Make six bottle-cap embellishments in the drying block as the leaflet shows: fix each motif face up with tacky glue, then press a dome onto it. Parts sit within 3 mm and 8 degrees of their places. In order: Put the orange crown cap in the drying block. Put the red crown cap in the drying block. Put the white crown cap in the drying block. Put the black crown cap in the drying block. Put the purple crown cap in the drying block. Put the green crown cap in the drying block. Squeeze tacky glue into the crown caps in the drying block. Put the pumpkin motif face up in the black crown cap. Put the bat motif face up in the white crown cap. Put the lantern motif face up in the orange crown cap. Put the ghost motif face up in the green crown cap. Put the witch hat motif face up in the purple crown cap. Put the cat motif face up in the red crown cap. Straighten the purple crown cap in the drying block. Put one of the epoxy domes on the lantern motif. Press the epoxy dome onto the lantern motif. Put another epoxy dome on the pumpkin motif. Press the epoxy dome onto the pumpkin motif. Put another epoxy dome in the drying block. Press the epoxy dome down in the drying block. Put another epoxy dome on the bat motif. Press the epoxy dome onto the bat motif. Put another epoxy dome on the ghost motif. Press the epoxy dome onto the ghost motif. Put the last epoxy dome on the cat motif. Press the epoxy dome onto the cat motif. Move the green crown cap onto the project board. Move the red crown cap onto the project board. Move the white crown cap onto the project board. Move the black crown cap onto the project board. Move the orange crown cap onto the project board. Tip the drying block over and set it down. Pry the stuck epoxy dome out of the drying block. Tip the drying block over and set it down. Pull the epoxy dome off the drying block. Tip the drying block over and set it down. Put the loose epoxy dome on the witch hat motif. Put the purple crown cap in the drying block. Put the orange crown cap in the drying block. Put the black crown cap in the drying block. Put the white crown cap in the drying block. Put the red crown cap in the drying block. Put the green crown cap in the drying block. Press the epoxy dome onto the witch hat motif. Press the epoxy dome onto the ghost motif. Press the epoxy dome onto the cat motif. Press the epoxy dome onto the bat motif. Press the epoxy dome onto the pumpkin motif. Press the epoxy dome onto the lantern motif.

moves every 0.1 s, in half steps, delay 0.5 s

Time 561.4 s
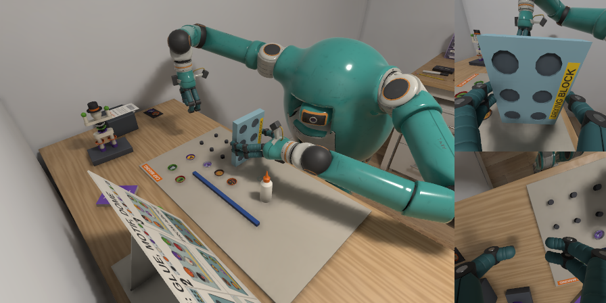C537 R459611468500600500545500411042t500470630i512529630m488529631e466566541 L511615419434520573574500567106t500562646i512439647m488439647e616610343

L501472501472502474500
L499466499465502470500
L500464497461500466500e442394503
L501460496458498463500e433398514
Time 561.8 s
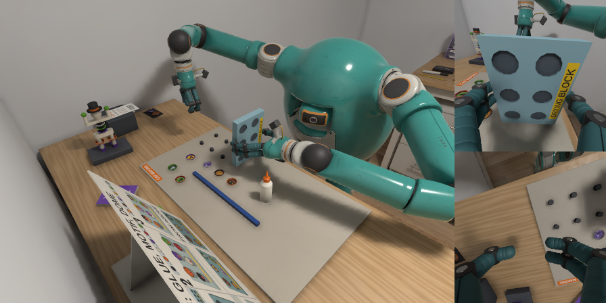C537 R459611468500600500546500411042t500470630i512529630m488529631e466566541 L511614419435525572574500567106t500562646i512439647m488439647e614604341

L504460493456500462500e430406522
L508462488455500463500e427410531
L512468484453500462500e432418538
L520476475455500460500e439426542
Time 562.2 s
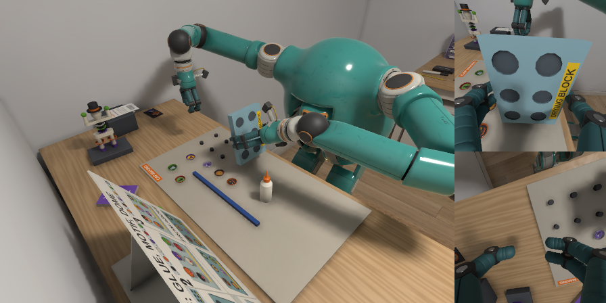C537 R459611468500600500546500411042t500470630i512529630m488529631e466566541 L511609419445556562575499567106t500562646i512439647m488439647e604582339

L529480467456502462500e453438538
L542494452459502462500e474454528
L552498442462500467500e493466516
L560500433472500477500e523484496
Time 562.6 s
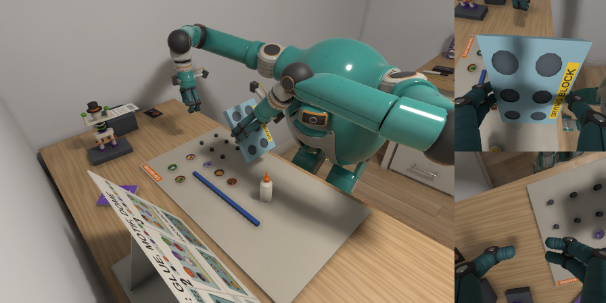C537 R459611468500600500545500411042t500470630i512529630m488529631e466566541 L513603416467587537574500567106t500562646i512439647m488439647e589564346

L568502427482500484500e555492480
L574500421e583500470
L574496421e601506468
L575496420e607512474
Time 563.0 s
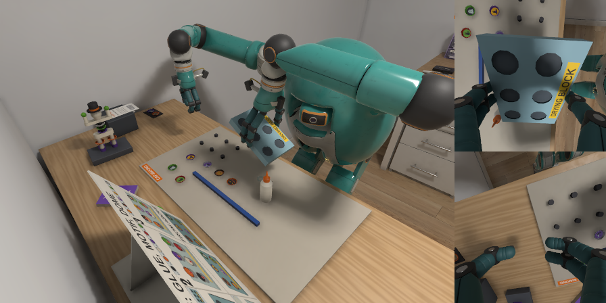C537 R459611468500600500546500411042t500470630i512529630m488529631e466566541 L522602406493599508574500567106t500562646i512439647m488440647e582553352

L574498421e607514482
L572500420e607514491
L571500421e605512499
L570500423e601512507
